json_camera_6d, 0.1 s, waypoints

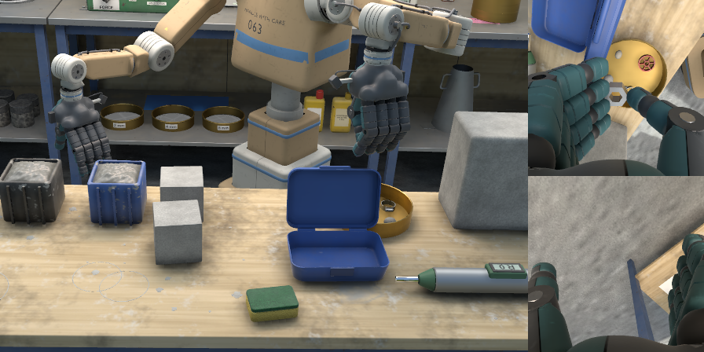R -555 -68 2044, -5 87 49, 73 36 -57, 156, tips 0 -96 181, 43 93 184, 14 93 184, -14 93 184, -43 93 184. L 239 -82 1555, -3 91 40, -44 -37 82, 22, tips 0 28 180, 43 -19 184, 14 -20 184, -14 -20 184, -43 -19 183. Camera 1699, 5 -87 -49
{"right": {"position": [-0.555, -0.068, 2.044], "rotation": [0.678, -0.333, 0.655, 0.733, 0.363, -0.575], "gripper": 0.156, "thumb": [0.000, -0.096, 0.181], "index": [0.043, 0.093, 0.184], "middle": [0.014, 0.093, 0.184], "ring": [-0.014, 0.093, 0.184], "little": [-0.043, 0.093, 0.184]}, "left": {"position": [0.239, -0.082, 1.555], "rotation": [-0.900, 0.152, -0.409, -0.435, -0.374, 0.819], "gripper": 0.022, "thumb": [0.000, 0.028, 0.180], "index": [0.043, -0.019, 0.184], "middle": [0.014, -0.020, 0.184], "ring": [-0.014, -0.020, 0.184], "little": [-0.043, -0.019, 0.183]}}

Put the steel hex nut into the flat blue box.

{"right": {"position": [-0.555, -0.068, 2.044], "rotation": [0.679, -0.332, 0.655, 0.733, 0.362, -0.576], "gripper": 0.156, "thumb": [0.000, -0.096, 0.181], "index": [0.043, 0.093, 0.184], "middle": [0.014, 0.093, 0.184], "ring": [-0.014, 0.093, 0.184], "little": [-0.043, 0.093, 0.184]}, "left": {"position": [0.248, -0.074, 1.511], "rotation": [-0.759, 0.209, -0.617, -0.650, -0.298, 0.699], "gripper": 0.008, "thumb": [0.000, 0.016, 0.175], "index": [0.043, -0.014, 0.182], "middle": [0.014, -0.014, 0.182], "ring": [-0.014, -0.014, 0.182], "little": [-0.043, -0.014, 0.182]}}
